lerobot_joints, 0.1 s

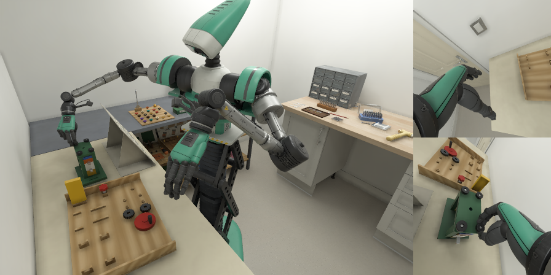R joints 45 90 -66 70 136 -60 -83, 382 -570 1029, 0 -1 -100, 71 71 -1, 15, tips 7 33 123, 25 62 125, 9 64 125, -10 42 56, -22 41 51. L joints 52 45 -27 114 47 -101 36, 495 227 1234, 0 0 -100, -100 0 0, 96, tips 15 12 123, 21 -106 124, 4 -106 125, -13 -107 122, -28 -104 102. Torso joints 417. Base. Camera 874 545 1631, -73 -48 -48, -55 83 2
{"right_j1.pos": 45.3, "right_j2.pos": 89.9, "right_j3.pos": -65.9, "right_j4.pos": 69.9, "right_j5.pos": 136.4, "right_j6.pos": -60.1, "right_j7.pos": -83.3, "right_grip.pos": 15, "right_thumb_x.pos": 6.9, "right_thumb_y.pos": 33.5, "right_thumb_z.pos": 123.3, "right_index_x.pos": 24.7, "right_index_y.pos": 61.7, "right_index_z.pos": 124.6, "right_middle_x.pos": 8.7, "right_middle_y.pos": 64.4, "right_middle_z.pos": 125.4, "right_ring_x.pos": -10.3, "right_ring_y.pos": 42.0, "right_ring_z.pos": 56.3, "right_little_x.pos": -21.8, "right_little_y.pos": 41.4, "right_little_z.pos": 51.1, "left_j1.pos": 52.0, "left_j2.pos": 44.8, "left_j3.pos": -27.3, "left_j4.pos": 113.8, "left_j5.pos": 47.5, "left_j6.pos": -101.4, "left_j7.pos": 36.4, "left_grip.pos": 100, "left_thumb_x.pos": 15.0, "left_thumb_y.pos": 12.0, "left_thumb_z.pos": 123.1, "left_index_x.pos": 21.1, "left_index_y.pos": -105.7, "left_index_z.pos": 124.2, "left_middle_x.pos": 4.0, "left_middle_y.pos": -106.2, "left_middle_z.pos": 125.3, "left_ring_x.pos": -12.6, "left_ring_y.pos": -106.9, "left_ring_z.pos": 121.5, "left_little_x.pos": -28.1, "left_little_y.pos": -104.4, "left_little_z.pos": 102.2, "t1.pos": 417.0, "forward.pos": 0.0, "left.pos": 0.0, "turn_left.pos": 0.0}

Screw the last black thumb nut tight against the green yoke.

{"right_j1.pos": 45.3, "right_j2.pos": 90.1, "right_j3.pos": -65.9, "right_j4.pos": 70.3, "right_j5.pos": 136.5, "right_j6.pos": -59.6, "right_j7.pos": -83.1, "right_grip.pos": 0, "right_thumb_x.pos": 22.9, "right_thumb_y.pos": 65.0, "right_thumb_z.pos": 109.3, "right_index_x.pos": 21.6, "right_index_y.pos": 49.0, "right_index_z.pos": 119.8, "right_middle_x.pos": 5.2, "right_middle_y.pos": 45.9, "right_middle_z.pos": 116.9, "right_ring_x.pos": -10.3, "right_ring_y.pos": 43.0, "right_ring_z.pos": 55.4, "right_little_x.pos": -21.3, "right_little_y.pos": 41.2, "right_little_z.pos": 51.1, "left_j1.pos": 51.9, "left_j2.pos": 44.8, "left_j3.pos": -27.2, "left_j4.pos": 113.8, "left_j5.pos": 47.5, "left_j6.pos": -101.4, "left_j7.pos": 36.4, "left_grip.pos": 100, "left_thumb_x.pos": 15.0, "left_thumb_y.pos": 12.0, "left_thumb_z.pos": 123.1, "left_index_x.pos": 21.1, "left_index_y.pos": -105.7, "left_index_z.pos": 124.2, "left_middle_x.pos": 3.9, "left_middle_y.pos": -106.2, "left_middle_z.pos": 125.3, "left_ring_x.pos": -12.6, "left_ring_y.pos": -106.9, "left_ring_z.pos": 121.5, "left_little_x.pos": -28.2, "left_little_y.pos": -104.4, "left_little_z.pos": 102.2, "t1.pos": 417.0, "forward.pos": -0.1, "left.pos": 0.0, "turn_left.pos": 0.0}
